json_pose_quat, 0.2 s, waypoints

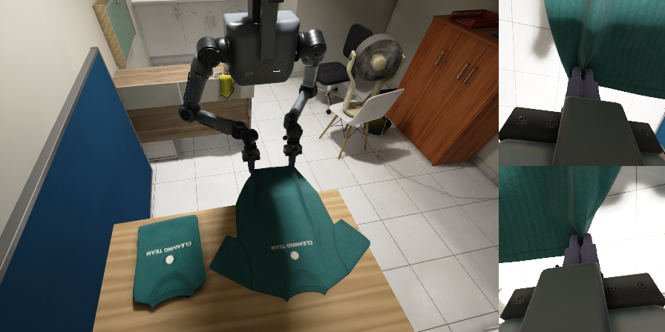R 271 -90 811, 26 0 -97, 1 -100 0, 6. L 271 148 810, 26 0 -97, 0 -100 0, 5. Base. Camera 1140 -281 1838, -65 13 -75, 19 98 1
{"right": {"position": [0.271, -0.090, 0.811], "rotation": [0.000, -0.992, -0.004, -0.129], "gripper": 0.006}, "left": {"position": [0.271, 0.148, 0.810], "rotation": [0.001, 0.991, 0.000, 0.132], "gripper": 0.005}, "base": [0.000, 0.000, 0.000]}

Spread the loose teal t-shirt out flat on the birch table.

{"right": {"position": [0.270, -0.090, 0.811], "gripper": 0.007}, "left": {"position": [0.270, 0.148, 0.810], "gripper": 0.002}}
